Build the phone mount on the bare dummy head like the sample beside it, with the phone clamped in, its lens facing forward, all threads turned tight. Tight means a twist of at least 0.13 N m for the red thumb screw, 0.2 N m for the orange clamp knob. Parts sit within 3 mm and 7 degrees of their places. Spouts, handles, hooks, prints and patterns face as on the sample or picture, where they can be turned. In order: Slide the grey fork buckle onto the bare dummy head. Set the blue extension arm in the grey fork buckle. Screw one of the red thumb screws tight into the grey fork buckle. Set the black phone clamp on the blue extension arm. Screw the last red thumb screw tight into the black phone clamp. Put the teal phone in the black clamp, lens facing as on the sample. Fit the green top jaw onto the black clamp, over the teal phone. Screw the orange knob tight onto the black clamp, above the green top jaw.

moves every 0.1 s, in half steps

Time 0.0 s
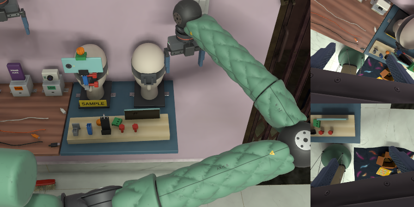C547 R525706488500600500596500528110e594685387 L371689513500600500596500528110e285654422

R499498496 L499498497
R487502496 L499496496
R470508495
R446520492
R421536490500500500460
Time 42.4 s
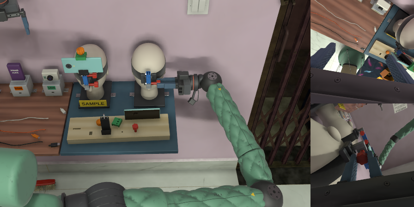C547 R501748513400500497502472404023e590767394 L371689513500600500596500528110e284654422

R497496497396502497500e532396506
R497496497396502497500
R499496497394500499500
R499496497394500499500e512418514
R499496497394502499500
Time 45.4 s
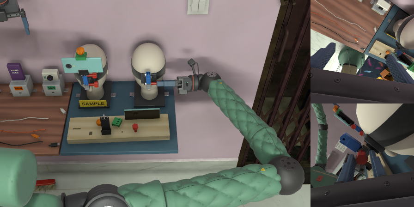C547 R501748513400500498499554584032e597733395 L371689513500600500596500528110e284654422

R499494497608500502500
R499496497611500501500e498486514
R499496496613500501500
R497496495611500501500
R499496497611500501500
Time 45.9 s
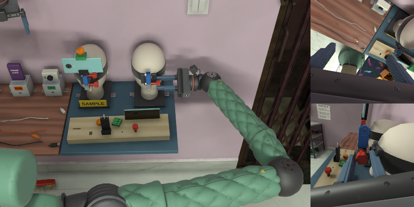C547 R501748513400500498498454589032e597735395 L371689513500600500596500528110e284654422

R499496497613500501500
R499496496613500501500e496496511
R499496496615500502500
R499496496613500501500e496498511
R499496496615500502500
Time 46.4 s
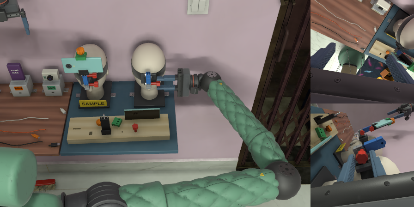C547 R501748513400500498500400502032e596740394 L371689513500600500596500528110e284654422

R497496495619500501500e497512510
R497496495617500501500
R499496496617500501500
R499494496618500503500
R498498493618500503500e474586509
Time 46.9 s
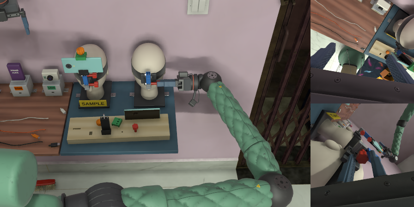C547 R501748513400500498502454411032e594754393 L371689513500600500596500528110e285654422

R497496495617500501500
R499496497619500501500
R499498497617500501500e447612521
R499498497617500501500
R499494496616500502500e432606529
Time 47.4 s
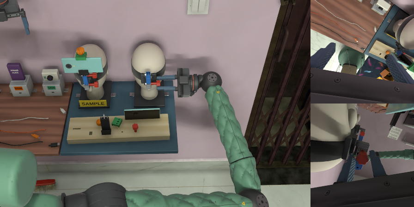C547 R501748513400501498502550413032e582784396 L371689513500600500596500528110e284654422

R499496497619500501500
R499496497617500501500
R499496497606498501500e426576538
R497498497585500501500
R499496496558500501482
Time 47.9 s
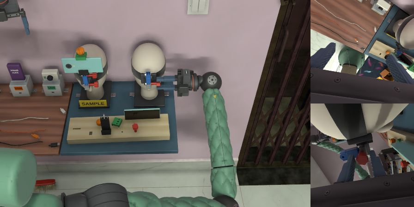C547 R501748513400500499500600497032e563807403 L371689513500600500596500528110e284654422

R499496496527500500500
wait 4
R499496497500500500492
hold
hold
R499496497473500500500
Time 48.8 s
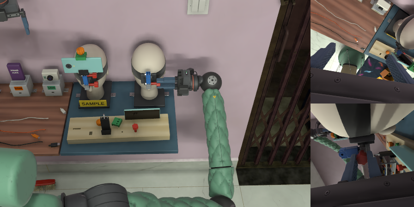C547 R501748513400500499500600509021e560809404 L371689513500600500596500528110e284654422

R499496497444500499500
R499496497419500498500e558440482
R499498496400500498500
R499498496394500499500e567416481
R499496497391500500500
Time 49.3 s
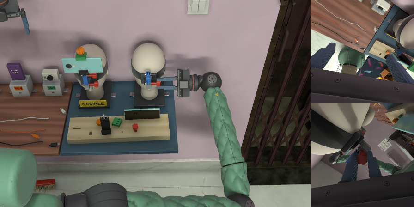C547 R501748513400500498501576435021e576793398 L371689513500600500596500528110e284654422

R499496497394500499500e560402489
R499496497392500498500
R499496497392500498500e552390495
R499496497392500498500
R499496497394500499500
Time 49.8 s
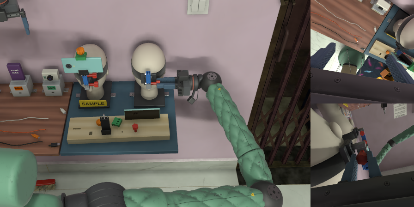C547 R501748513400500498502485401021e591765394 L371689513500600500596500528110e284654422

R499496497392502498500e529394507
R499496497394502497500
R499496497390502497500
R499496497392502498500
R499496497392502498500
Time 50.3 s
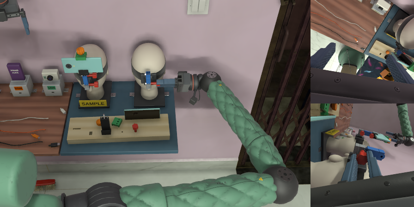C547 R501748513400500498501412452021e596744394 L371689513500600500596500528110e284654422

R499496497392502498500
R499496497392500498500
R499496497392500498500e502454515
R499496497392502498500
R499498497394502497500
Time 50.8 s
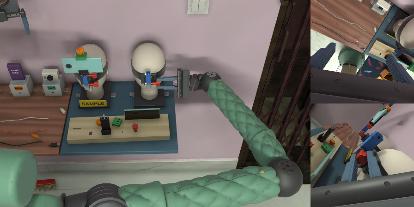C547 R501748513400499498499419559021e597737395 L371689513500600500596500528110e284654422

R499498497392500498500
R499498497394500499500
R499496497392502496500
R499496497392500496500
R499498497392500498500e500470515
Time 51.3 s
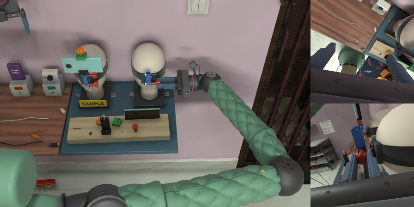C547 R501748513400500498498510599021e597734395 L371689513500600500596500528110e284654422

R499496497394500499500
R499498497388500497500
R499496497390500497500
R499496497398502498511
R499496497438502498500
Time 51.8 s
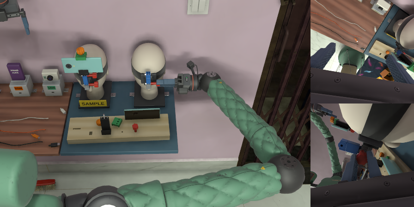C547 R501748513400500498499585553021e597732395 L371689513500600500596500528110e285654422

R499498496477500499500
hold
R501494496
hold
hold
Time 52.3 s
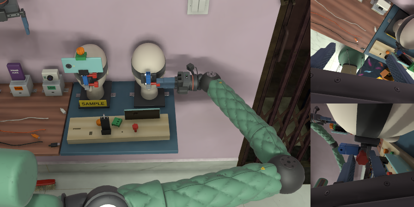C547 R501748513400500498499593536032e597732395 L371689513500600500596500528110e284654422

hold
R499496497544500499500
R499496497588500500500
R499496496604500501500
R499496496606500501500e495490515
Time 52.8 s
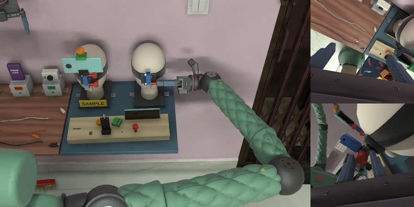C547 R501748513400500498499554584032e597734395 L371689513500600500596500528110e284654422

R499496497606500501500
R497496497611500501500
R497498495611500501500e498490514
R499496496608500502500
R499496496608500502500
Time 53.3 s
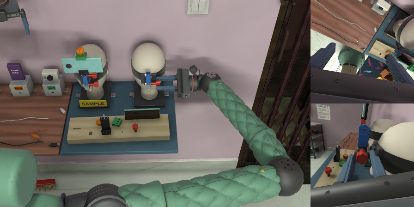C547 R501748513400500498499456590032e597735395 L371689513500600500596500528110e284654422

R499494497609500500500
R499496496611500501500e498490514
R499496496611500501500
R499496496613500501500
R499494497612500503500
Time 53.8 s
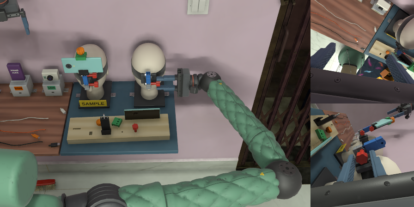C547 R501748513400500498500400505032e597739394 L371689513500600500596500528110e285654422

R499496496615500502500
R497496495615500500500
R497496495619500501500
R499496496616500502500
R499498496616500502500
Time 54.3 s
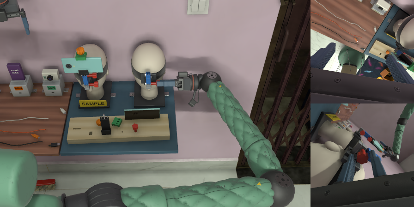C547 R501748513400500498502450414032e595752394 L371689513500600500596500528110e285654422

R499496496617500501500e472586510
R497496495619500501500
R497496495617500501500e451612516
R497498497617500501500
R499496497619500501500e435610528
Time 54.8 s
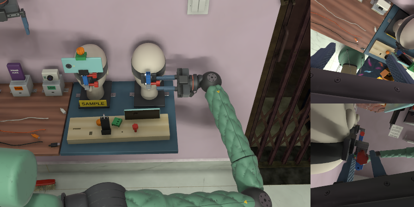C547 R501748513400501498502546411032e584780395 L371689513500600500596500528110e284654422

R499496497619500501500
R499496497619500501500e424598535
R499496497613500501500
R499496497590500501500
R499496497565500501482
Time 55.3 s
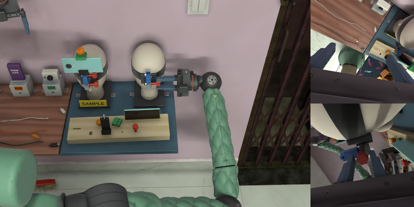C547 R501748513400500499500600500032e565805402 L371689513500600500596500528110e284654422

R499496496534498500500
hold
R501496496500500500500
hold
R499496497
hold
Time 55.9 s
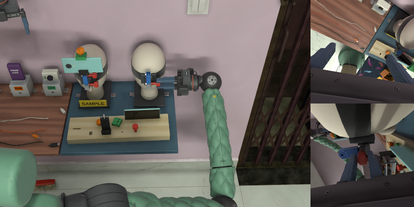C547 R501748513400500499500600509023e561808404 L371689513500600500596500528110e284654422

hold
R499496497473500500500e522478496
R499496497444500499500
R499498496418500500500
R499498496402500499500e565422480
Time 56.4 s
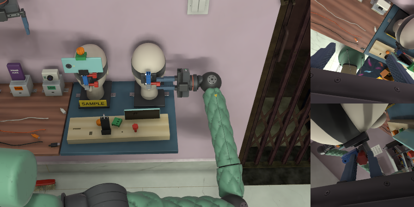C547 R501748513400500499500592462023e569801400 L371689513500600500596500528110e285654422

R499496496392500498500
R499496497398500498500
R499496497421500499500
R499496497448500499500e527448500
R499496497463500499500
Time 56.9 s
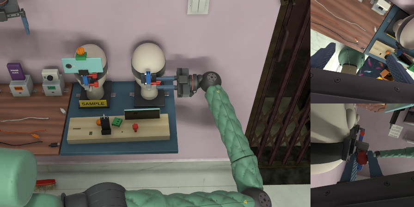C547 R500748513400501498502543410023e584780395 L371689513500600500596500528110e284654422

R499496497465500500500
R499496497465500500500
R499496497460502500500e518458503
R499496497435502499500
R501496498406500498500
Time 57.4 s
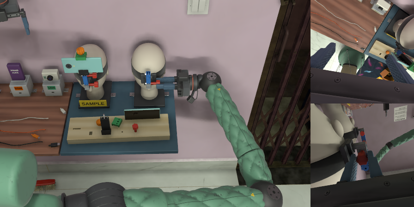C547 R501748513400500498502495400023e590768394 L371689513500600500596500528110e284654422

R501496498396500499500e532394506
R499496497392502498500
R499496497390502497500
R499498497396502497500
R499496496523500499500e497502510
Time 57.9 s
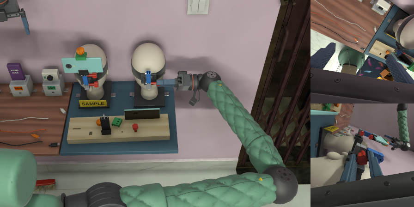C547 R501748513400500497501419441024e596746394 L371689513500600500596500528110e284654422

hold
hold
R499496497
hold
hold
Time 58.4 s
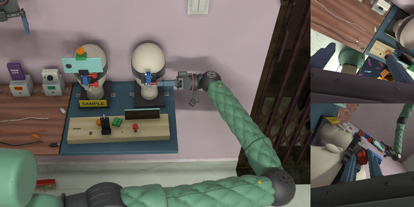C547 R501748513400501497502437422023e595750394 L371689513500600500596500528110e284654422

R499496497494502500500
R499496497483502501500
R499496497479500500500
R499496497477500499500
R499496497477502499500
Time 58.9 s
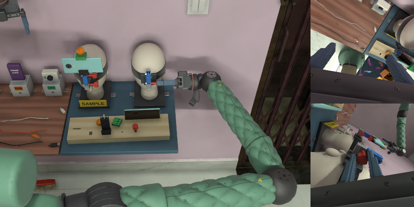C547 R501748513400500497502427432023e595747394 L371689513500600500596500528110e284654422

R499496497477502499500
R499496497482502499500
R499496497488500498500
R499496497492500500500
R499496497492502500500
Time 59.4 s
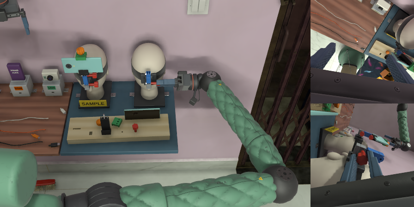C547 R501748513400500497502417444023e596745395 L371689513500600500596500528110e284654422

R499496497492502500500
R499498497492502500500
R499496496502500501500
hold
hold
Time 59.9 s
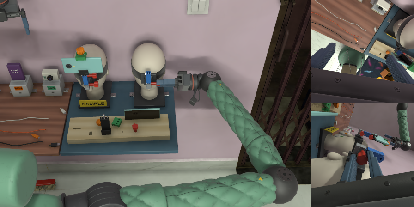C547 R501748513400500497502417444023e596746394 L371689513500600500596500528110e284654422

hold
hold
R499496496496500499500
R499496496494500500514
R499496496
hold
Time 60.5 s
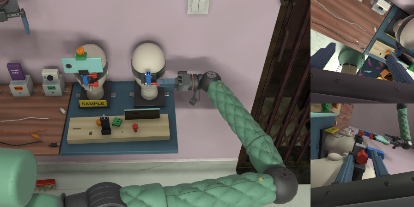C547 R501748513400500497502416446037e596746394 L371689513500600500596500528110e284654422

hold
hold
hold
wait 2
R500494494
hold
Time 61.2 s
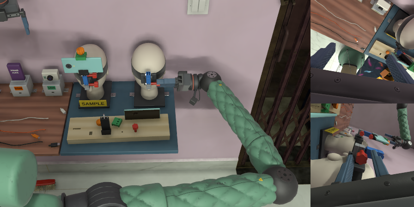C547 R501748513400500497502416446037e596746394 L371689513500600500596500528110e284654422

R497496495
R497496495
hold
R502496494
R518496495
